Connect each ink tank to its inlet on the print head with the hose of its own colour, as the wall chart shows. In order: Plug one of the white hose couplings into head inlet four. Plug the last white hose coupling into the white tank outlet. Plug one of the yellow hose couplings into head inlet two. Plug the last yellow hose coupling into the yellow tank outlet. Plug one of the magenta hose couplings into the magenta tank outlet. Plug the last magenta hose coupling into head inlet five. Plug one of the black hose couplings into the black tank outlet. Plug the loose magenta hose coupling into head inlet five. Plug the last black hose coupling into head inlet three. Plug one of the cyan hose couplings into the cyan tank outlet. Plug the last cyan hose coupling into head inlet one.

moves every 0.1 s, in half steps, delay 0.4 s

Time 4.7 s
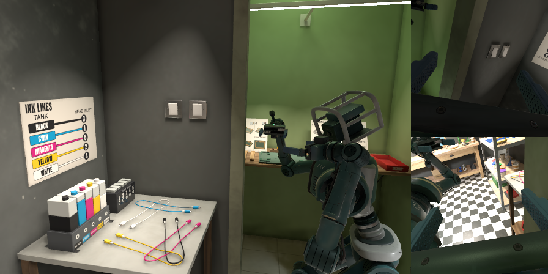C511 R584563600466514407406500534110e628626661 L581554496448506585415506448110e581618430

hold
R500498500 L500498500
R500490500e500490500 L500490500e500490500
R500480500e500480500 L500480500e500480500
R500470500e500470500 L500472500e499472502
R500464500e500462500 L500464500e500464500
R500454500e498456499 L500454500e503454497
R500446500e496448501 L500446500e504446493
R500450500e498452501 L500450500e501450496
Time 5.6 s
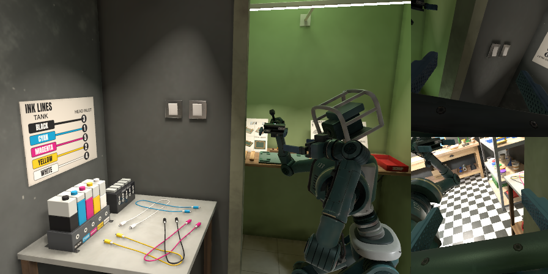C511 R584560600466514407406500534110e628622661 L581551496448506585415506448110e581614430

R500460500e500458500 L500458500e500458500
R500460500e502460501 L500460500e499460502
R500458500e500458500 L500458500e500458500
R500460500e500460500 L500460500e500460500
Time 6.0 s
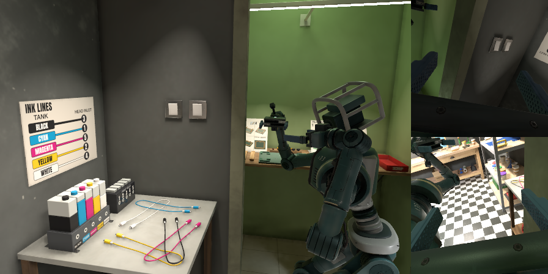C511 R584551600466514407406500534110e627614661 L581542497448506585415506448110e582606429

R500460500e500460500 L500458500e500458500
R500460500e500460500 L500460500e499460502
R500460500e500460500 L500462500e499462502
R500460500e500460500 L500460500e500460500
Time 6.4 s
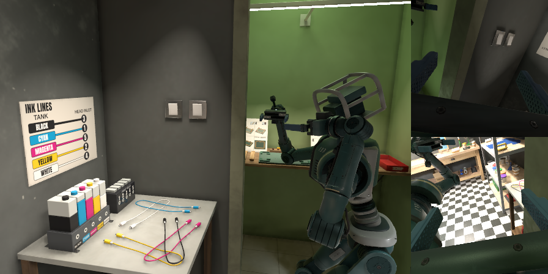C511 R584542600466514407406500534110e627605661 L581533497448506585415506448110e582597429

R500458500e500460500 L500458500e500458500
R500460500e500460500 L500460500e499460502
R500460500e500460500 L500460500e500460500
R500462500e500462500 L500460500e500460500
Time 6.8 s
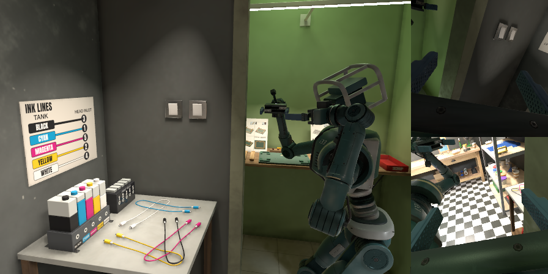C511 R584533600466514407406500534110e627596661 L581524497448506585415506448110e582589429

R500460500e500460500 L500460500e500460500
R500458500e500458500 L500460500e500460500
R500460500e500460500 L500460500e500460500
R500462500e500462500 L500462500e500462500
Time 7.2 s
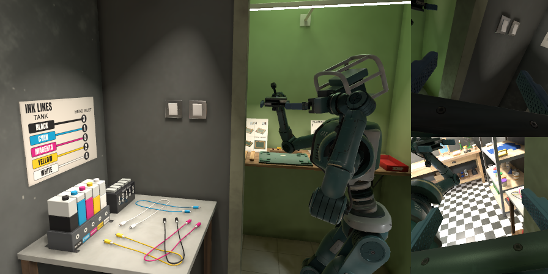C511 R584523600466514407406500534110e627585661 L581514497448506585415506448110e582578429

R500462500e500462500 L500460500e500462500
R500462500e502462501 L500462500e499462502
R500462500e502462501 L500462500e499462502
R500462500e500462500 L500462500e499462502
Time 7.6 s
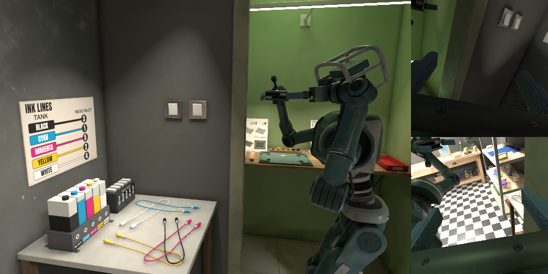C511 R584515600466514407406500534110e627577661 L581506497448506585415506448110e582569429

R500466500e502466499 L500466500e497466503
R500474500e505474497 L500476500e496476507
R500484500e504484499 L500486500e496486505
hold
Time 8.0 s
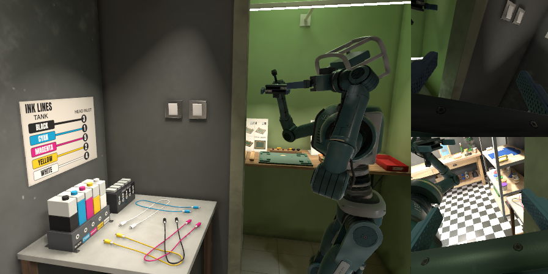C511 R584506600466514407406500534110e628568661 L581497497448506585415506448110e582561429

hold
hold
hold
hold
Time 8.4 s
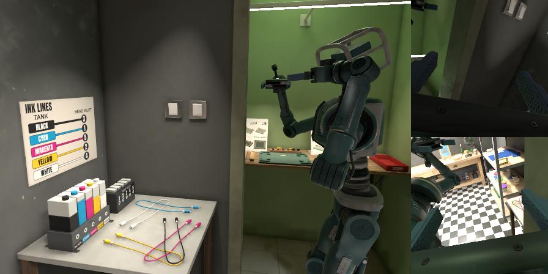C511 R584502600466514407406500534110e628565661 L581493496448506585415506448110e581557430

B500501497
B500505490
B500510480
B501514471
B501518462
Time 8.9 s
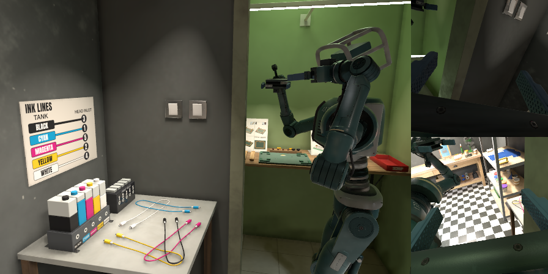C511 R584502600466514407406500534110e628565661 L581493497449506586415506448110e581557430

B501522455
B501526447
B502529439
B503531433
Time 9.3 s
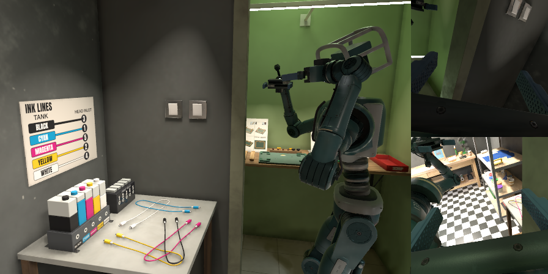C511 R587502600458514410409500542110e636565658 L575493498456506589411506455110e570557432

B503534428
B503536426
B503537422
B503538420
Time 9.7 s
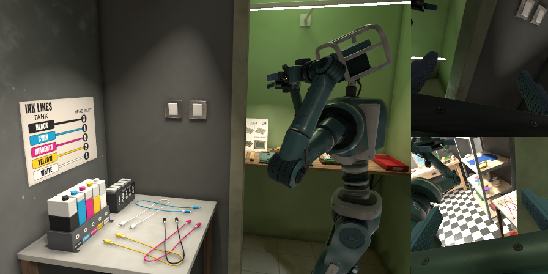C511 R593502601443514419418500557110e651565649 L563493502472506596404506472110e546557438

B503539418
B503538419
B503537421
B503536425
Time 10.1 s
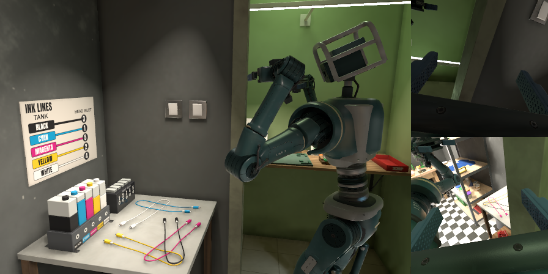C511 R599502600428514432431500572110e664565638 L551493509492506599401506491110e525557447

B503535428
B503532433
B502529438
B502526444
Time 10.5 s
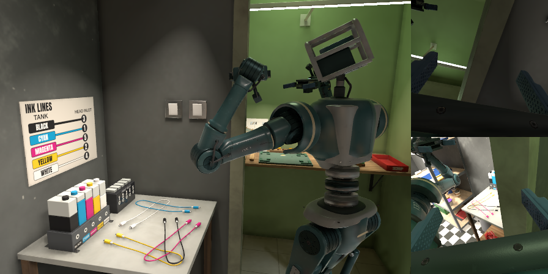C511 R608502597413514453453500588110e682565613 L537493522518506598402506518110e493557472

B501523452
B501519460
B501515469
B500510478
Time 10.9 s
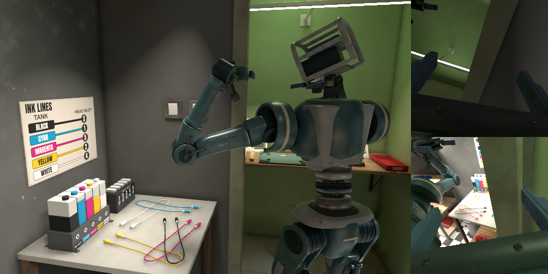C511 R613502594406514468468500595110e688565600 L530493532534506594406506534110e481557488

B500506488
hold
hold
hold
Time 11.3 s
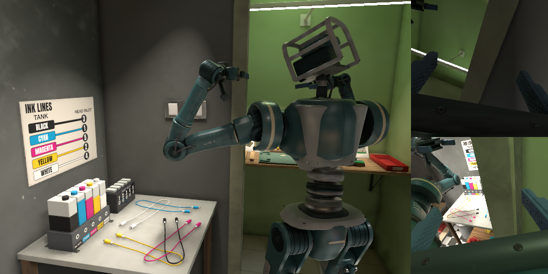C511 R616502591403514480479500598110e692565586 L527493539545506589411506545110e471557504

hold
R500500500
hold
hold
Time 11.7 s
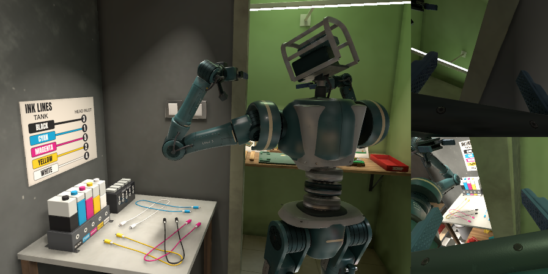C511 R616502591403514480480500598110e692565586 L527493540546506589411506545110e470557505

hold
L502500501
L504500501499504498500
L510502501498510493500
L518502503495514488500e504512501
L524502503492518483500e504518495
L527500500492524479500e506524493
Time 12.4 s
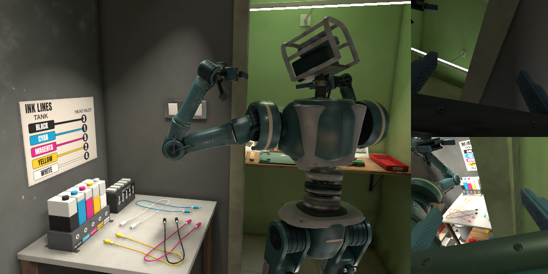C511 R616502591403514480480500598110e692565586 L527493540547506588412507546110e470557505

L530498498490530472500e509530497
L530496496487534465500e514532496
L528492496487534461500e515538492
L523484492483536453500e516540488
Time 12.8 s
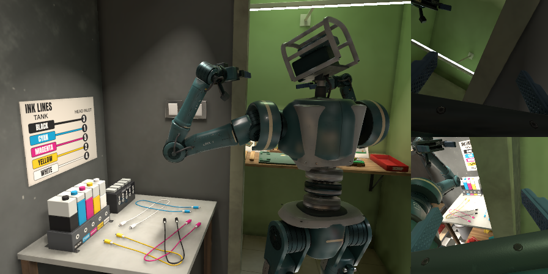C511 R616502591403514480480500598110e692565586 L532493540559504581420519557110e471561504

L513478491480540446500e520544483
L500470492477540437500e523548478
L485464495475538430500e527550471
L466462502473538423500e531548465
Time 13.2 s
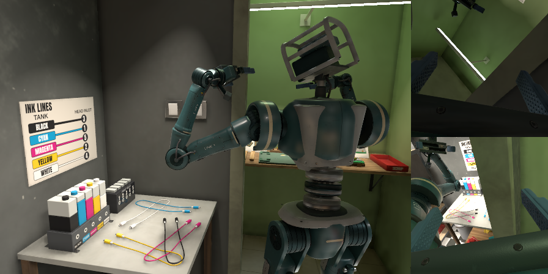C511 R616502591403514480480500598110e692564586 L538491539577492563447546571110e474569503

L444464513469536416500e536548456
L418470524466532411500e538546449
L395482538463526406500e542540442
L371502549459522398500e546536434
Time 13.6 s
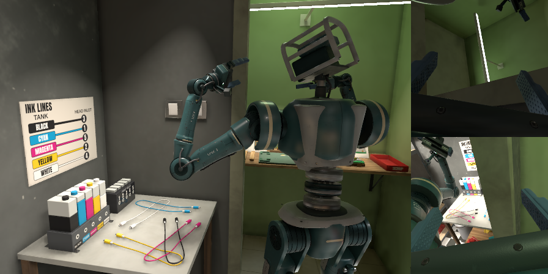C511 R616502591403514480480500598110e692565586 L535484538581461543499574568110e480579497

L351530560456518393500e551530425
L339566565455512391500e553522420
L333604565452504388500e557512415
L332644554450496387500
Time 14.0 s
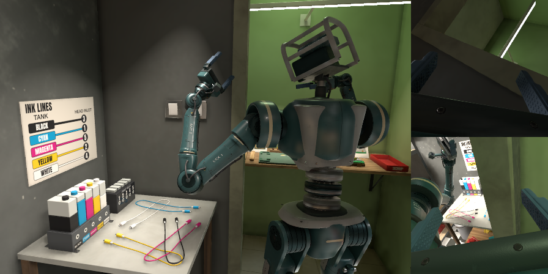C511 R616502591403514480480500598110e692564586 L513480546549426545563566540110e489587484

L339676536451486392500
L354696513452474400500e553490428
L380694490452468415500e544490448
L400690471451464427500e537490459
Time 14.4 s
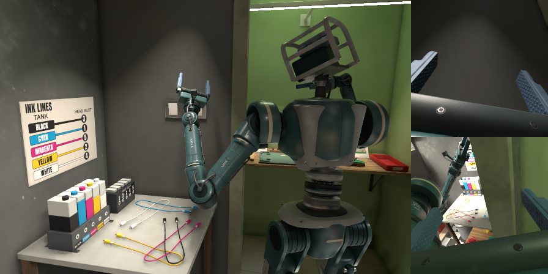C511 R616502591403514480480500598110e692564586 L478501560489430570597507522110e500590467

L422676454451462440500e527492471
L440660443450464450500e520498483
L454646438450468456500e515504492
L469632437453472463500e511506499
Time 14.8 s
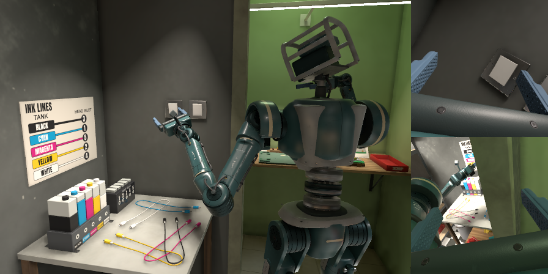C511 R616502591403514480480500598110e692564586 L451542559441481579578459548110e510588454

L484618435454476466500e510508503
L495606434454478466500e507510506
L504594437457482469500e505510510
L513584441461486470500e506510508
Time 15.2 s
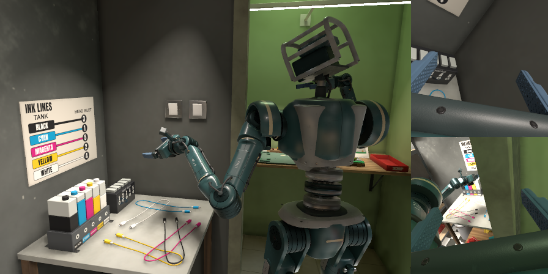C511 R616502591403514480480500598110e692565586 L441574547426528561549461578110e515589452

L518574445465490471500e504510507
L521564450468494474500e502508507
L524554455472494475500e502508507
L524544461475496478500e502506507
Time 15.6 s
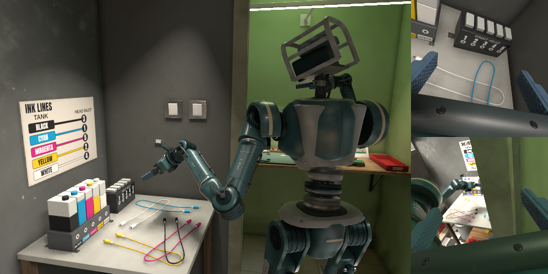C511 R616502591403514480480500598110e692564586 L441595533429561537530479593110e517591453

L524536468478498481500e500504506
L521528473482498482500e501504504
L517520478487498486500e501504504
L513514483490498491500e501502502
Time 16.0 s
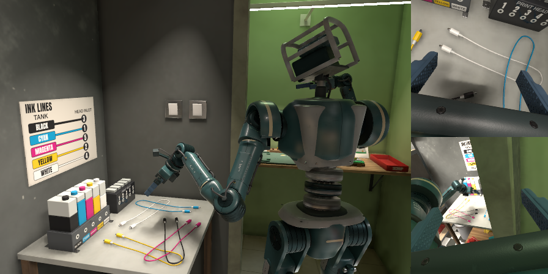C511 R616502591403514480480500598110e692564586 L446607523441578519524495597110e518593454

L509510490493498494500e499502502
hold
hold
hold
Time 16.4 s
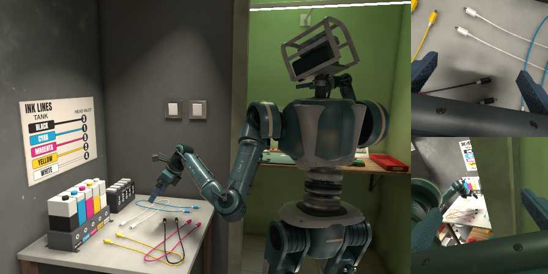C511 R616502591403514480480500598110e692565586 L450611518449586510523502597110e518593455

L494502500502496499460
L485506500506488493460
L473512500512474489460
L462518501515464484460
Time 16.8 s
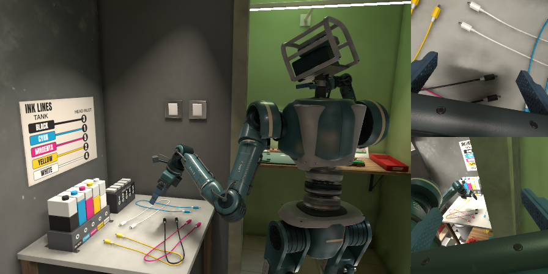C511 R616502591403514480480500598110e692565586 L450612518450586509523503597110e518594455

L451524502519452478460
L443528502519446477460
L439528503519440478460
L439528503517438484464
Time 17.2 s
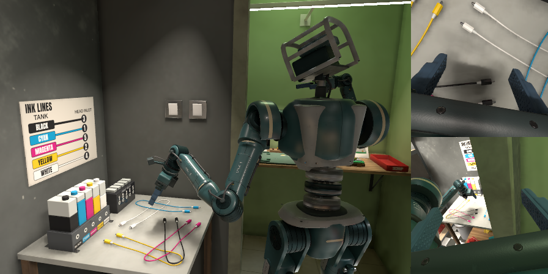C511 R616502591403514480480500598110e692564586 L446614518454589508509496599082e516595459

L438528505515436490500
L440526505514438496500e470500552
L444524504511444499500
L451520504508452500500
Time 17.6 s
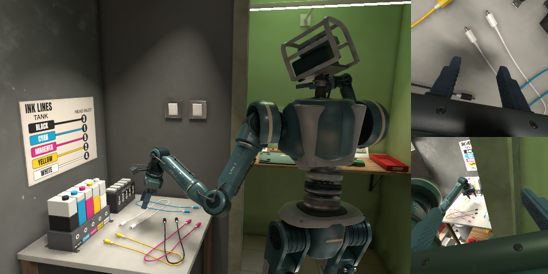C511 R616502591403514480480500598110e692564586 L432620518468595505462483591042e506599476

L466514502506464502500
L479508502503480503500
L491504502501492502500
hold
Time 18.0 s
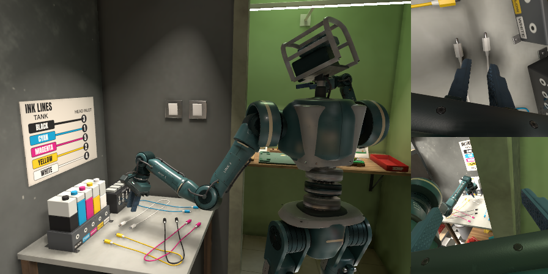C511 R616502591403514480480500598110e692565586 L422625519470596501431478569024e501599484

L500500500
L500500500500500500500
hold
L498504499499498498500
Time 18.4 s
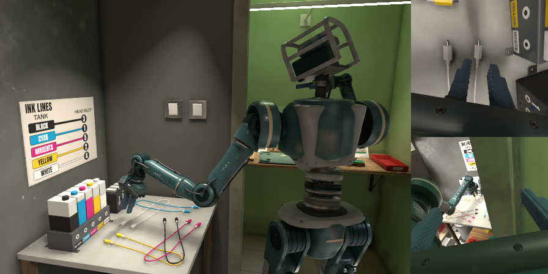C511 R616502591403514480480500598110e692565586 L418626520470595499422476558024e499598489

L498510501497494495500
L494518507492488491500
L491526510489484488500
L489534507486482485500
L491540503482482484500
L492540498481488488500
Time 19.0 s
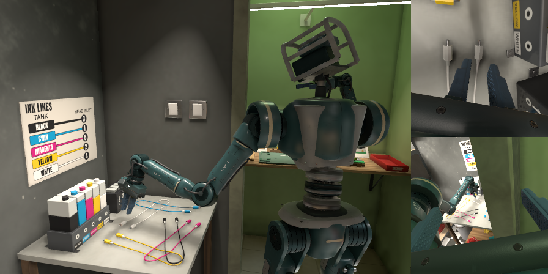C511 R616502591403514480480500598110e692565586 L417629520473596495419480555024e497597491

L493536494484496491500
L498526493
L499516496499500498500
hold
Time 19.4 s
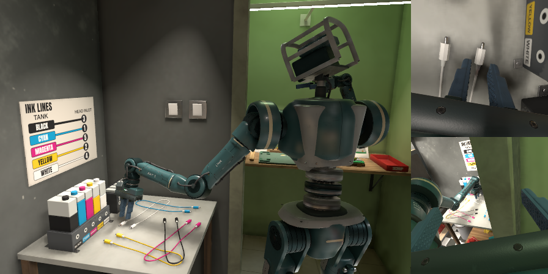C511 R616502591403514480480500598110e692565586 L415637521485597480411496546024e491593499

hold
hold
L500500500500500500476
hold
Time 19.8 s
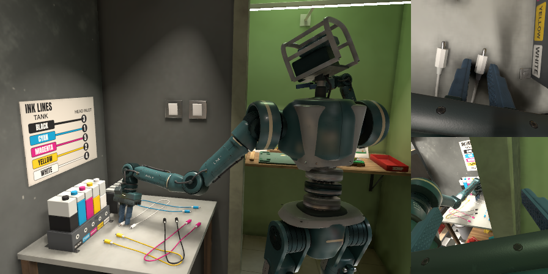C511 R616502591403514480480500598110e692565586 L414641520488597477411500545024e490591501

hold
L500500500
hold
hold
hold
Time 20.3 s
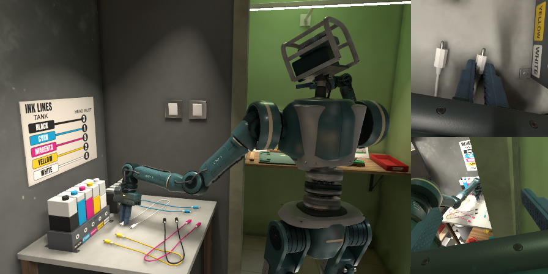C511 R616502591403514480480500598110e692565586 L414641520488596477411500545013e490591501

hold
L504492499503500503500
L509480498508500507500
L518460495517502511500
L525442495523506515500
L532432503525516516500e543528452
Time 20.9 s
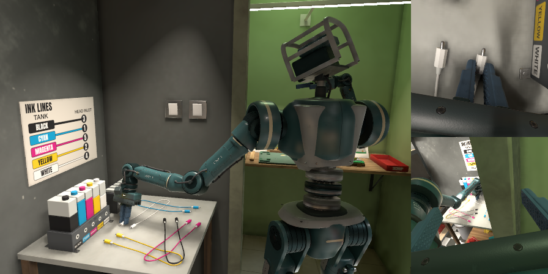C511 R616502591403514480480500598110e692565586 L414640520488597477411500546013e490592500

L537434517520530516500
L532458532509544511500
L524486547497554503500
L520502554491560502500
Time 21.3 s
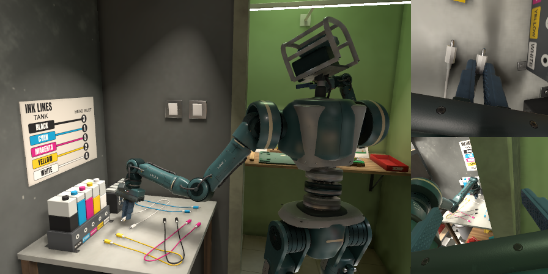C511 R616502591403514480480500598110e692564586 L419631519478597491413485548013e498598491

L517502555491560503500
L518502553491560503500
L519502556488560505500
L515502561488560505500
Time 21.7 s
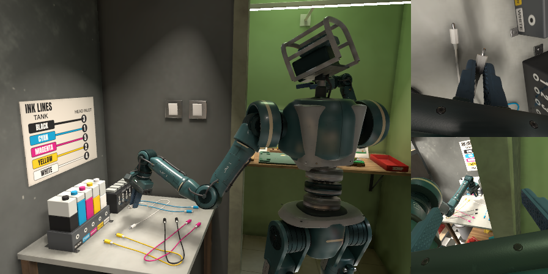C511 R616502591403514480480500598110e692565586 L424623525471596503431477569013e501599488

L509502569488556505500e469478507
L493502588487548500500
L478504604486540498500
L468502609486534498500
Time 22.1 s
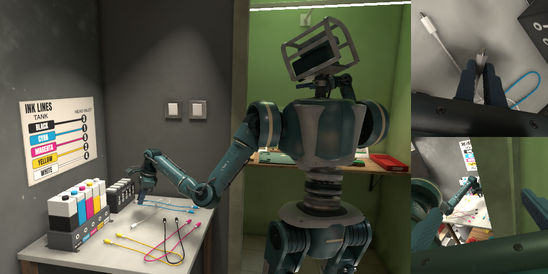C511 R616502591403514480480500598110e692565586 L429624539470595509474483595013e498597486

L465504604488530499500
L464516579492522500500
L466532551496512501500
L476534526
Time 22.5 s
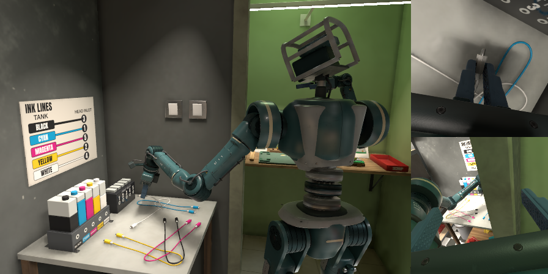C511 R616502591403514480480500598110e692565586 L427625555472596509505492600013e490591494

L485526510500502500500
L493514502
L499506502
hold
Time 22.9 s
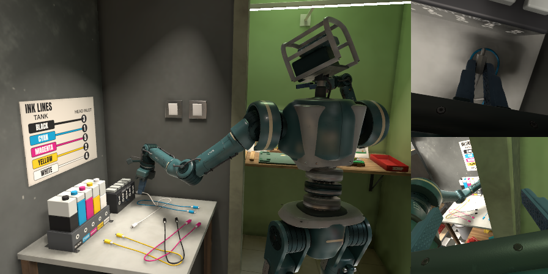C511 R616502591403514480480500598110e692565586 L420628571474596506521500598013e484584512

hold
hold
L491496495
L484494491499498498500
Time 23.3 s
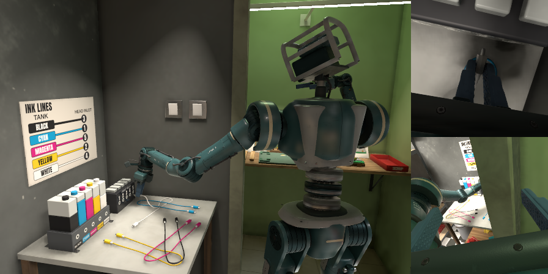C511 R616502591403514480480500598110e692565586 L418632573474596506522500598013e484583515

L481494494
L484498499501500498500
L483500501
L484500504
L484498506
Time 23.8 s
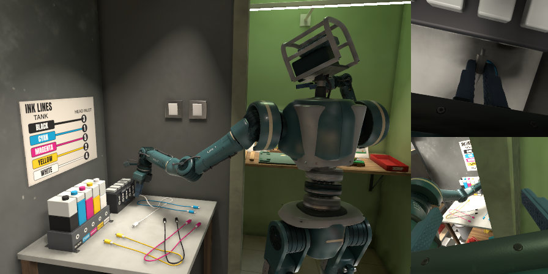C511 R616502591403514480480500598110e692565586 L415631572476597505521500598013e483581517

L480498504
L477500506
L475500507
L479500506
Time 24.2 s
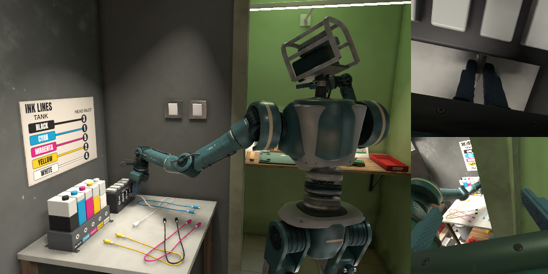C511 R616502591403514480480500598110e692565586 L413631572477597505521500598013e482578520

hold
L486500504
L491500503
L497500503
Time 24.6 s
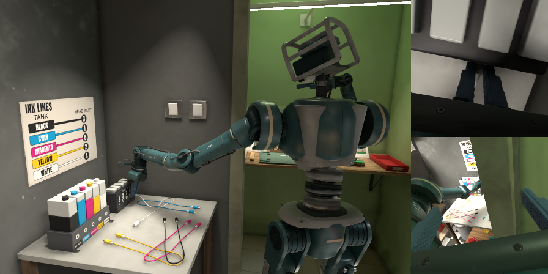C511 R617502591403514480480500598110e692565586 L411631572479598505521500598013e482576523

L499500502
L502500501
hold
hold
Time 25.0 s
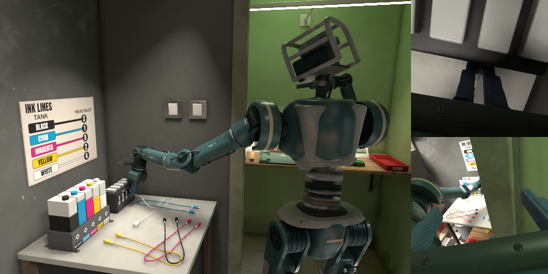C511 R616502591403514480480500598110e692565586 L411631572478597505521500598013e482577522

hold
hold
L501498502500500500512
hold
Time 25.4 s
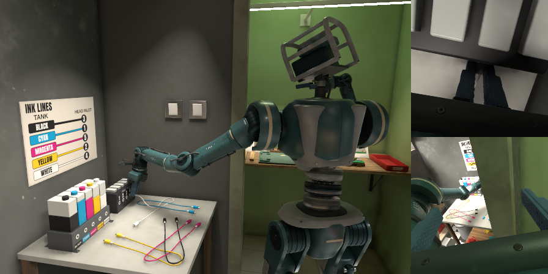C511 R616502591403514480480500598110e692565586 L411631572476597506521499598013e482578520

L500500500
hold
hold
hold
L505490497502500501500
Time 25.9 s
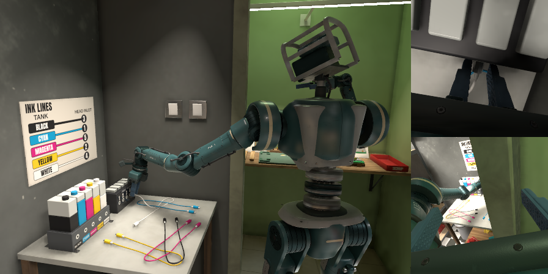C511 R616502591403514480480500598110e692565586 L412631573476597506521499598025e482578520

L512480493503500503500
L528468477509492505500
L544464457513482504500
L555476429516468501500
